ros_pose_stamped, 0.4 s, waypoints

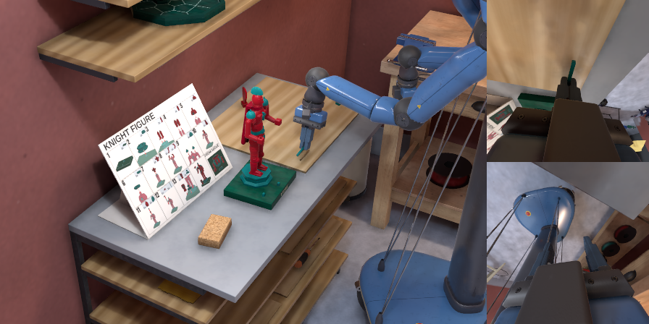R 133 -216 930, -7 -1 -100, 0 -100 0, 60. L 494 -88 911, 15 19 -97, -83 56 -2, 5. Base. Camera 847 1810 2170, -7 -82 -57, -100 8 1
right_pose: {position: {x: 0.1331, y: -0.2165, z: 0.9301}, orientation: {x: 0.999, y: 0.002, z: -0.033, w: 0.003}}
right_gripper: {position: 0.0598}
left_pose: {position: {x: 0.4939, y: -0.0875, z: 0.9112}, orientation: {x: -0.466, y: 0.876, z: 0.050, w: 0.112}}
left_gripper: {position: 0.0050}
base: {forward: 0.0000, left: 0.0000, turn_left: 0.000}

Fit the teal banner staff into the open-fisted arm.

right_pose: {position: {x: 0.1330, y: -0.2162, z: 0.9302}, orientation: {x: 0.999, y: 0.002, z: -0.033, w: 0.003}}
left_pose: {position: {x: 0.5161, y: -0.0373, z: 0.9730}, orientation: {x: -0.589, y: 0.800, z: -0.104, w: 0.052}}
left_gripper: {position: 0.0002}
base: {forward: -0.0001, left: 0.0002, turn_left: 0.000}
